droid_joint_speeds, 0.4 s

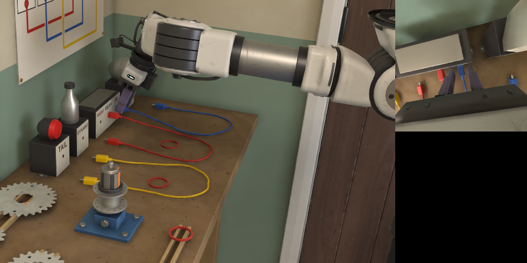R joints -6 94 101 84 106 73 103, 794 -347 45, 37 -5 -93, -11 -99 1, 30. Torso joints 596. Base. Camera 453 935 586, 11 -90 -41, -99 -15 8

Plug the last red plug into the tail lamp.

[-0.27, 0.20, -0.13, 0.39, -0.15, 0.14, -0.06, 0.73, 0.000, 0.000, 0.000, 0.000]
